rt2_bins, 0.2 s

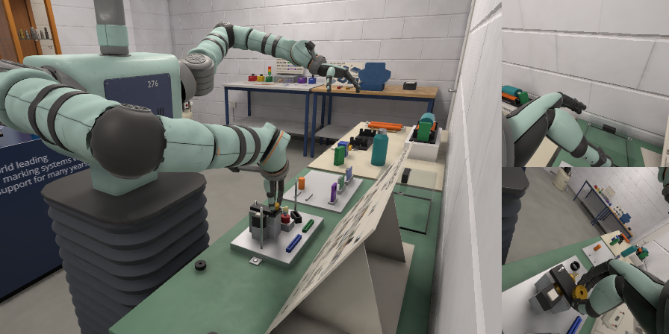R 371 113 109, 0 -2 -100, -20 98 -2, 19, tips 12 24 104, 20 56 105, 5 56 105. L 408 513 341, 49 -59 -64, -77 -64 0, 81, tips 13 9 104, 18 -86 105, 4 -88 105. Base. Camera 682 -500 469, -49 80 -36, 86 52 -2

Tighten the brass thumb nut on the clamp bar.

0 127 128 128 129 128 59 242 128 128 128 128 128 128 128 128 128 128 128 128 128 128 128 0 128 128 128 128 128 128 128 128 128 128 128 128
